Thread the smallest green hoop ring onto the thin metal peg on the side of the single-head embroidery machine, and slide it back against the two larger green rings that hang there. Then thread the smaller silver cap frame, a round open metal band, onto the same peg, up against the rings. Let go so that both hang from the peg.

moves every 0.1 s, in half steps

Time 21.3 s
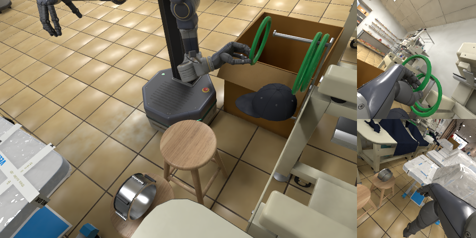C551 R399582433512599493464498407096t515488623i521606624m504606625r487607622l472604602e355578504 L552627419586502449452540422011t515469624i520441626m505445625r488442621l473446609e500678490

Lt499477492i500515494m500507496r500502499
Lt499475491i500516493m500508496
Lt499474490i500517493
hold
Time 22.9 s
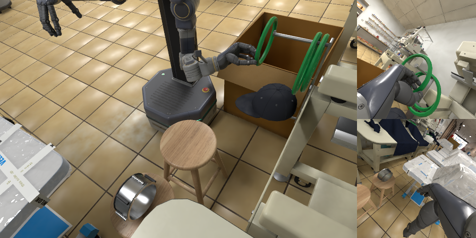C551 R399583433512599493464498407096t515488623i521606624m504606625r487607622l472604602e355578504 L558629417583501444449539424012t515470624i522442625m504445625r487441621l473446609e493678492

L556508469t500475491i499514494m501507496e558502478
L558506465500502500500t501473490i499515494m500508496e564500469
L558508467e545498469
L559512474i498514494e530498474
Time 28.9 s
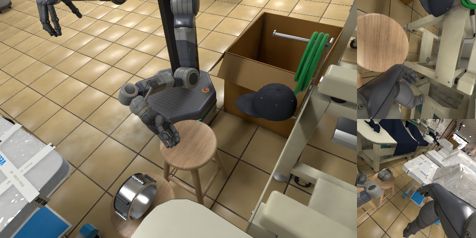C551 R399582433512599493464498407096t515488623i521606624m504606625r487607622l472604602e355578504 L474661358540498408451415481037t515479625i521428626m503427625r487427621l473425609e491667445

L408510479487510532500e453486490
L408510481487510532500e450486496
L406508482487510532500e455484492
L408506482487510532500e460480487
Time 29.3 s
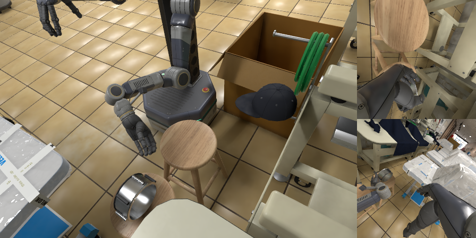C551 R399583433512599493464498407096t515488623i521606624m504606625r487607622l472604602e355578504 L453663354534497406472404493037t515479625i521428626m503427625r487427621l473425609e481663443

L408508482489510532500
L417512478489510530500
L430516473488510528500
L449522463489508524500
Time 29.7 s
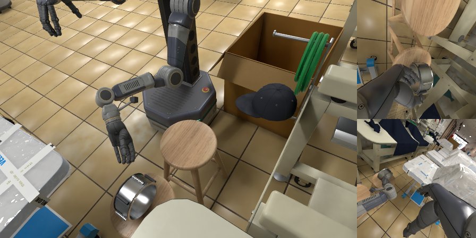C551 R399583433512599493464498407096t515488623i521606624m504606625r487607622l472604602e355578504 L435666348529496404494400502037t515479625i521428626m503427625r487427621l473425609e474659441

L465528454490508520500
L479528453488506516500
L491526457489506514500e504490482
L497520467494504509500
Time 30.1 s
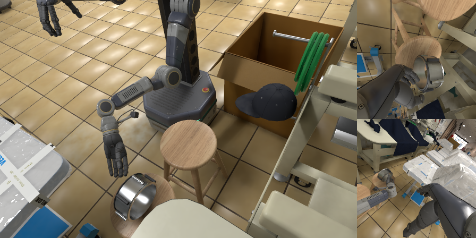C551 R399583433512599493464498407096t515488623i521606624m504606625r487607622l472604602e355578504 L430672338526492404506401510037t515479625i521428626m503427625r487427621l473425609e472656439

L501514478497502505500
L500506490497502503500
L501500496
hold
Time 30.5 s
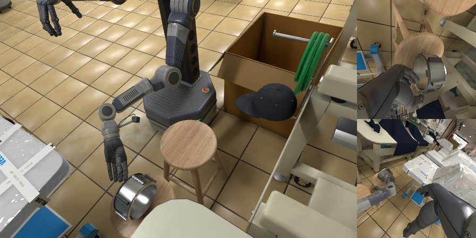C551 R399582433512599493464498407096t515488623i521606624m504606625r487607622l472604602e355578504 L430674335525491404508401511037t515479625i521428626m503427625r487427621l473425609e472656438

hold
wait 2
L507498497
L510498490500500498500
L519496477503500497500
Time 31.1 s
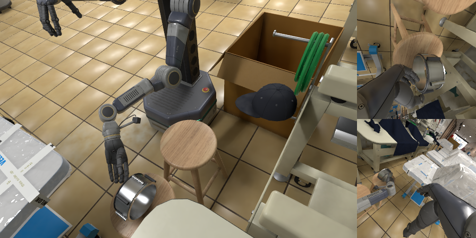C551 R399583433512599493464498407096t515488623i521606624m504606625r487607622l472604602e355578504 L431674334525491404507401511037t515479625i521428626m503427625r487427621l473425609e472655437

L525496469505500497500e490488492
L527498467505500497500
L525498469503500497500
L525496470502498498500
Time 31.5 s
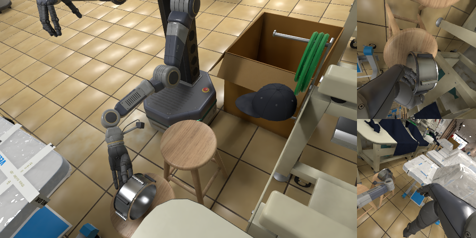C551 R399583433512599493464498407096t515488623i521606624m504606625r487607622l472604602e355578504 L437674326526494404505400508037t515479625i521428626m503427625r487427621l473425609e472652435

L521498478
L513496486
L508498493
hold
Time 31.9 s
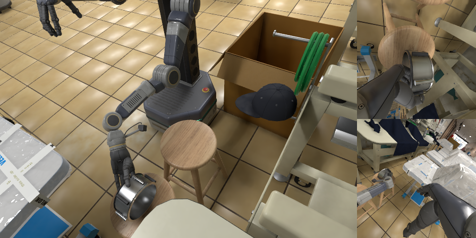C551 R399583433512599493464498407096t515488623i521606624m504606625r487607622l472604602e355578504 L440674323526494404505400507037t515479625i521428626m503427625r487427621l473425609e472651433

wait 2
Lt500493500i500506500m501505500r500504501l500504500
hold
Lt500494500i500507500m500505500r500504500l500504500
Lt500494500i500507500m500505500r500506500l500505500
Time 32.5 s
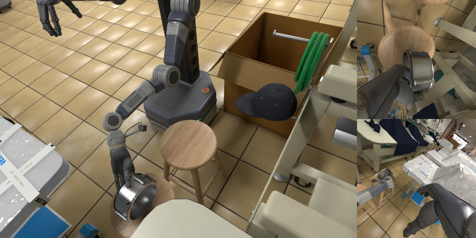C551 R399583433512599493464498407096t515488623i521606624m504606625r487607622l472604602e355578504 L440673323526494404505400507025t515473625i521433626m504432625r487431622l473429609e472650433

Lt500495500i500507500m500505500r500506500l500505500
Lt500495500i500507500m500505500r500505500l500505500
Lt500495500i500507500m500505500r500506500l500505500
Lt500495500i500507500m500505500r500506500l500506500
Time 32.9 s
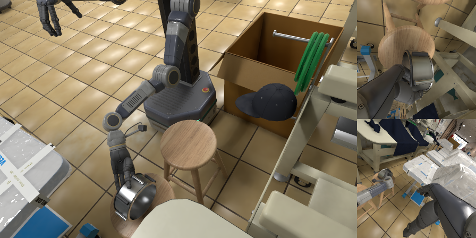C551 R399583433512599493464498407096t515488623i521606624m504606625r487607622l472604602e355578504 L440673323526494404505400507012t515467625i521442626m504438625r487438622l473435609e472650433

Lt500499500i500507500m500505500r500506500l500506500
Li500506499m500505500r500501500l500506500
Lt500500499i499503499m500505500l500506500
Lm500505500l500506500
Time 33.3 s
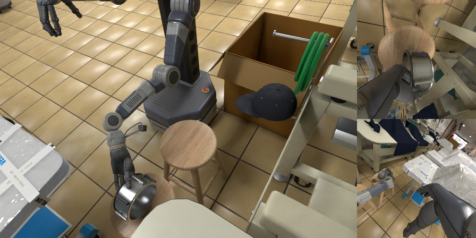C551 R399583433512599493464498407096t515488623i521606624m504606625r487607622l472604602e355578504 L440674323526494404505400507007t515468625i521447626m504444626r487441622l473443610e472651433

Lt500496499i499503499m500501500r500502499l500506500
Lt501485496i499509497m500502498l500506500
Lt503474490i499515494m500505496r501504499
Lt504467485i499519491m501508495r501504498
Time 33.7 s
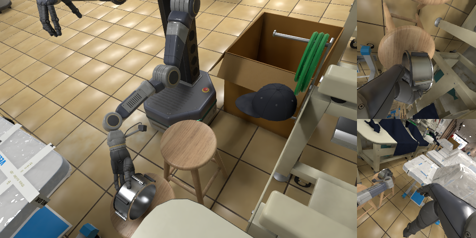C551 R399583433512599493464498407096t515488623i521606624m504606625r487607622l472604602e355578504 L440673323526494404505400507004t515465625i521448626m504445625r487442622l472450610e472651433

Lt504468486r501505498
Lt504469486
Lr500504499
Li500519491
hold
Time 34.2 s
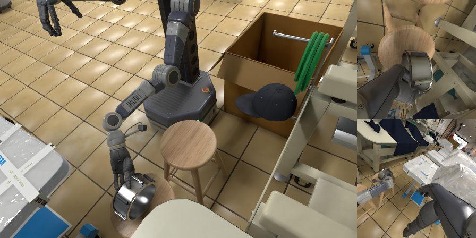C551 R399582433512599493464498407096t515488623i521606624m504606625r487607622l472604602e355578504 L440673323526494404505400507002t515465624i520448626m505446624r487443622l472451610e472650433

hold
L502500500
hold
Lm499506497
L502500500
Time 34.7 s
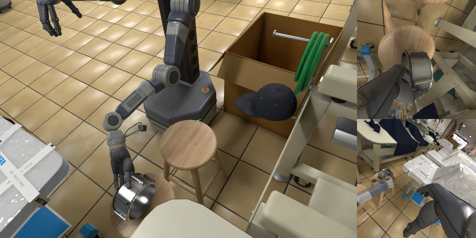C551 R399582433512599493464498407096t515488623i521606624m504606625r487607622l472604602e355578504 L440673323526494404505400508003t515465624i521448626m505446624r487443621l472451610e472650433

hold
hold
L502494500
L502486500
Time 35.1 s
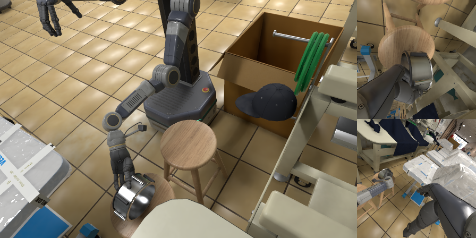C551 R399583433512599493464498407096t515488623i521606624m504606625r487607622l472604602e355578504 L440673323526494404505400507003t515465624i521448626m504446624r487443621l472451610e472650433

L502472500
L502454502500502498500
L508444512503502497500e490502508
L518442520505500495500e489506512
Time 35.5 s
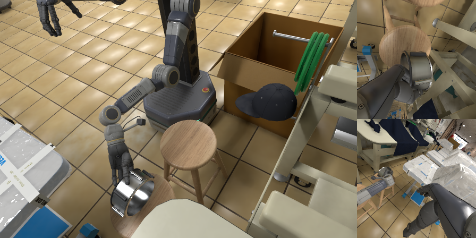C551 R399582433512599493464498407096t515488623i521606624m504606625r487607622l472604602e355578504 L441664324525496403503400505003t515464624i521447626m504446624r487443621l472451610e471651433

L532450533512500490500
L543456546517500485500
L555462557523500480500e500520520
L564468567525500477500e502522521
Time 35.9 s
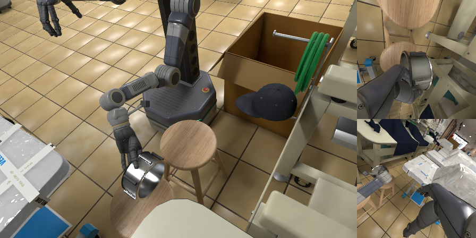C551 R399583433512599493464498407096t515488623i521606624m504606625r487607622l472604602e355578504 L451656335525508403492401490003t515464624i521447626m504446624r487443621l472451610e472655437

L569472572527500477500t502470487m501506498e511518515
L571472570529500478500e505514513
L569472570530500476500e488510518
L569474572530500476500e477508524
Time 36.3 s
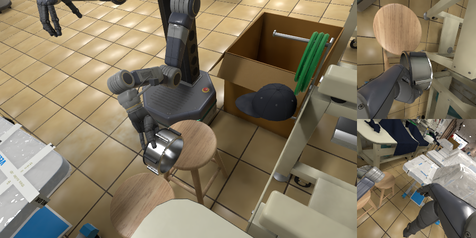C551 R399583433512599493464498407096t515488623i521606624m504606625r487607622l472604602e355578504 L467651350526524407475408469003t515464624i521447626m504446625r487443621l472451610e472659441

L569472572528498475500e472504525
L569472570528498475500e471500522
L569474570530500476500e471498520
L569474572530500474500e471498520
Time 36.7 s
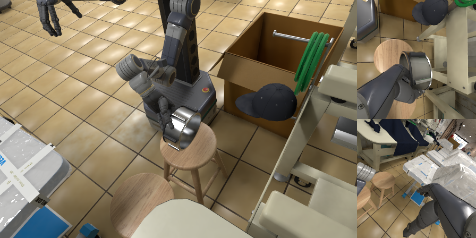C551 R399583433512599493464498407096t515488623i521606624m504606625r487607622l472604602e355578504 L482646366531539413460423451002t516464624i521447626m504446625r488444621l472451610e467660447

L567474571530500474500i498522490l501501499e471496520
L567474569530500476500e474496519
L569472570530498476500e474494519
L569474570530498474500e473494521
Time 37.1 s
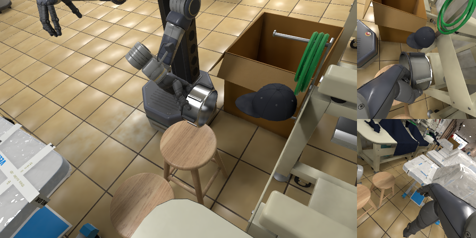C551 R399582433512599493464498407096t515488623i521606624m504606625r487607622l472604602e355578504 L497642381538551423448443436002t516464624i522447626m504447625r488445621l473452609e461659451

L567474569530500474500t500471486e473494523
L567472569530500474500e470494524
L567472569530500474500e470492524
L567474567530500474500e470490526
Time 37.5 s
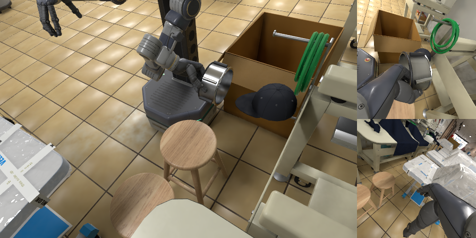C551 R399583433512599493464498407096t515488623i521606624m504606625r487607622l472604602e355578504 L512637397547559435439468427002t516464624i522447626m504447624r488445621l473452609e455658457

L567474567530500474500e469488528
L567474569530500474500e482496525
L567472569530500474500t499470487m500503499
L567474567530502474500
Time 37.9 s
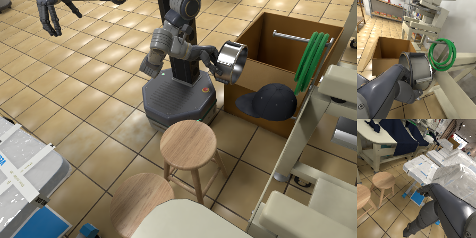C551 R399583433512599493464498407096t515488623i521606624m504606625r487607622l472604602e355578504 L527632413558563448436496423002t516464624i522447626m504447625r488445621l473452609e452658461

L566476565530502474500
L562476564528500475500
L554478556525500479500
L544484544520500482500
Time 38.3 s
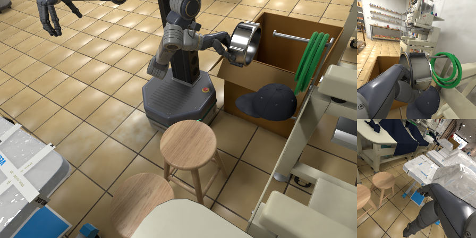C551 R399582433512599493464498407096t515488623i521606624m504606625r487607622l472604602e355578504 L541628426567562460436521426003t516465625i522447626m504447625r488445621l473452609e458663464

L530488531515500487500
L518492520508500491500
L508494510
L501496504502498498500
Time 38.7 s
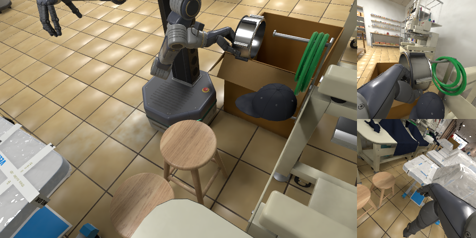C551 R399583433512599493464498407096t515488623i521606624m504606625r487607622l472604602e355578504 L544627429570561463437528427003t516465625i522447626m504447625r488445621l473452609e461666466

hold
L500498502502500498500
hold
L502498500t498470486r500500501
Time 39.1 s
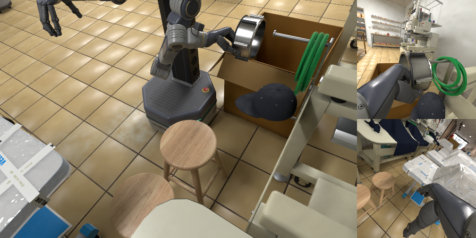C551 R399583433512599493464498407096t515488623i521606624m504606625r487607622l472604602e355578504 L544627429570561464438529427003t516465625i522447626m504447625r488445621l473452609e461666466

L507498495
L517500489
L534500476r500502499
L546500467
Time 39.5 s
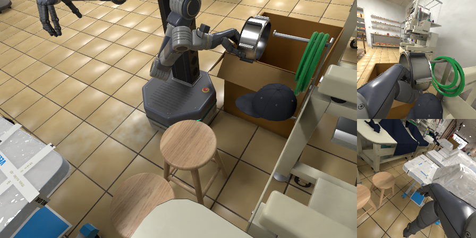C551 R399583433512599493464498407096t515488623i521606624m504606625r487607622l472604602e355578504 L550628425570561464438529427003t516465625i522447626m504447625r487445622l473452609e461665462

L553500460
L558500457
L561500456e522484445
L560500458500502498500
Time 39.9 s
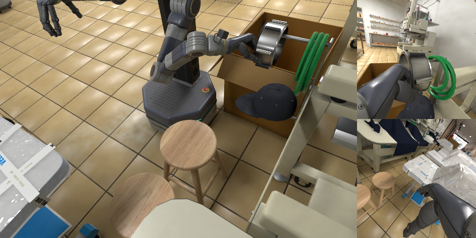C551 R399583433512599493464498407096t515488623i521606624m504606625r487607622l472604602e355578504 L563628415570561464438529427003t516465625i522447626m504447625r487445621l473452609e464660450

L559504463
L555508473
L548512486
L540514494
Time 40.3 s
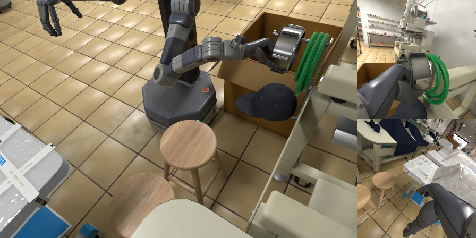C551 R399583433512599493464498407096t515488623i521606624m504606625r487607622l472604602e355578504 L574631410570561464437529428003t516465625i522447626m504447625r487445621l473452609e469657442

L532512494
L526508493
L518508492t497470486i497522489m500502499
L511506496
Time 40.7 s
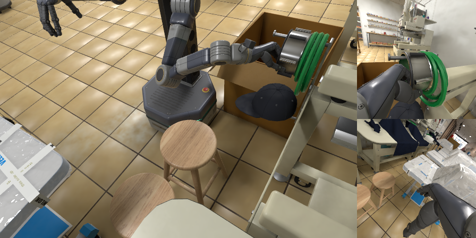C551 R399583433511599493464498407096t515488623i521606624m504606625r487607622l472604602e355578504 L580634408570561463437529428003t516465625i522447626m504447625r487445621l473452609e472657440

L506504499
L502502500
hold
hold
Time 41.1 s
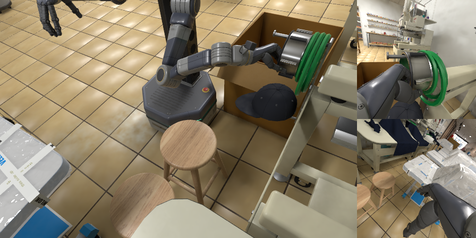C551 R399583433511599493464498407096t515488623i521606624m504606625r487607622l472604602e355578504 L580635408570561463437529427003t516465625i522447626m504447625r487445621l473451609e473658440

hold
hold
hold
hold
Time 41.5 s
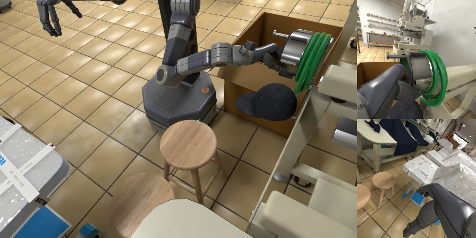C551 R399583433511599493464498407096t515488623i521606624m504606625r487607622l472604602e355578504 L580635408570561463437529428003t515465625i522447626m504447625r487445621l473451609e472658440

L499498504
hold
hold
L500498502500500500500t497477491i497517493m500502500
Lt499492498i499506498m500501500r500501500
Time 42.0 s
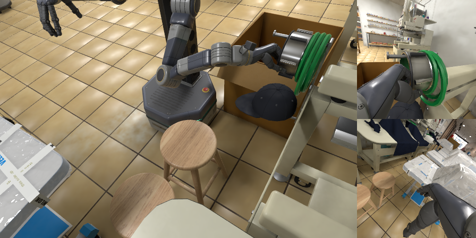C551 R399583433511599493464498407096t515488623i521606624m504606625r487607622l472604602e355578504 L580635408570561463437529428003t516465625i524447626m504447625r487444621l473451609e472658440

Lt500501500i498499500m500499500r500499500l500499500
Lt500500499i496497500m500497500r500497500l500497500
Lt500502499i499496500m500496500r500496500l500496500
L499498504t500503499i500495500m500495500r500495500l499495500
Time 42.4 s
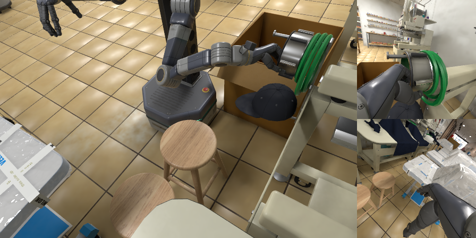C551 R399583433512599493464498407096t515488623i521606624m504606625r487607622l472604602e355578504 L580635408570561463437529428008t515468625i522445626m504444625r487442622l473449609e472658440

Lt500510499i499485499m500488500r500491500l499486501
Lt500515500i499481499m500483500r500485500l498478501
Lt500511500m500485500r500487500l500480500
Lt500505500r500491500
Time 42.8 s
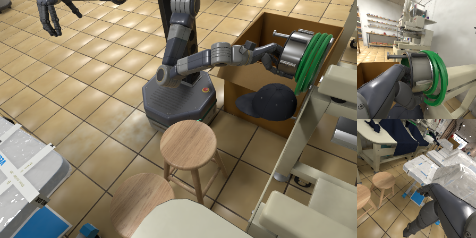C551 R399583433512599493464498407096t515488623i521606624m504606625r487607622l472604602e355578504 L580635408570561464437529428038t515481624i521427625m504428625r487428622l471428610e472658440

Lt500501500l501494499
hold
hold
L492498507
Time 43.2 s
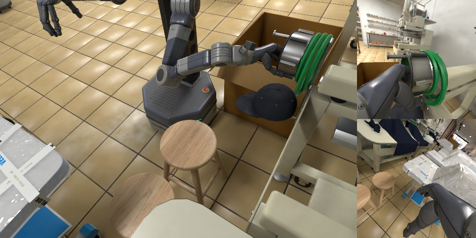C551 R399583433512599493464498407096t515488623i521606624m504606625r487607622l472604602e355578504 L580635408570561464437529428042t515482624i521425625m504425625r487424622l472422609e472658440

L485498513
L473498521
L459496528
L446488532
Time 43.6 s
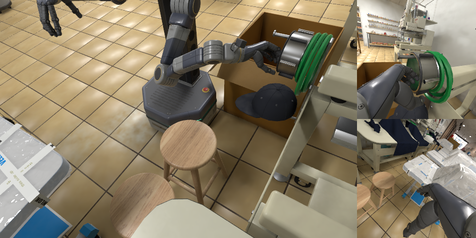C551 R399583433511599493464498407096t515488623i521606624m504606625r487607622l472604602e355578504 L573634413570561463437529428042t515482624i521425625m504425625r487424622l472422609e469660445

L436482533e477514542
L425474533e475510540
L420466532e470502535
L422464529e469496528
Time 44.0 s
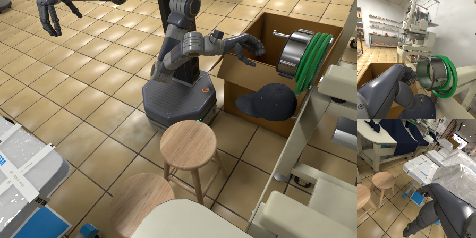C551 R399583433512599493464498407096t515488623i521606624m504606625r487607622l472604602e355578504 L556628419571561463437529428042t515482624i521425625m504425625r487424622l472422609e463662454

L431466526e473494523
L449476520
L467484511
L485492505
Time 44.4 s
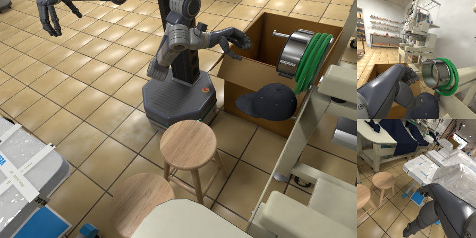C551 R399583433512599493464498407096t515488623i521606624m504606625r487607622l472604602e355578504 L546624423570561463437529428042t515482624i521425625m504425625r487424622l472422609e459661458

hold
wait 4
L502500500
hold
hold
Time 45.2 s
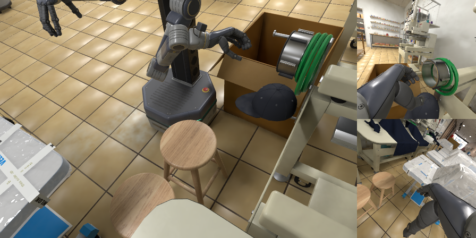C551 R399583433512599493464498407096t515488623i521606624m504606625r487607622l472604602e355578504 L546624422570561463437529428042t515482624i521425625m504425625r487424622l472422609e459661458

hold
hold
hold
hold
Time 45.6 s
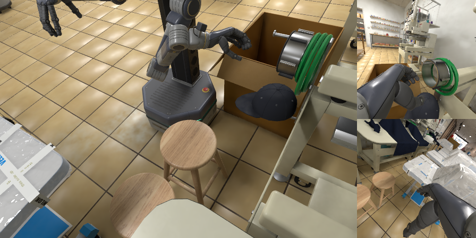C551 R399583433512599493464498407096t515488623i521606624m504606625r487607622l472604602e355578504 L546624422570561464437529428042t515482624i521425625m504425625r487424622l472422609e459661458

hold
hold
hold
hold
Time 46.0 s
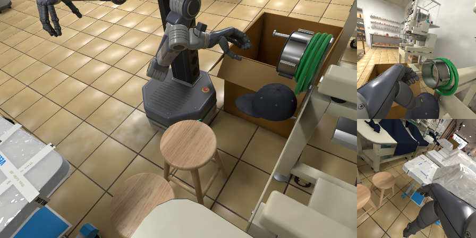C551 R399583433512599493464498407096t515488623i521606624m504606625r487607622l472604602e355578504 L546624422570561464437529428042t515482624i521425625m504425625r487424622l472422609e459661458

done
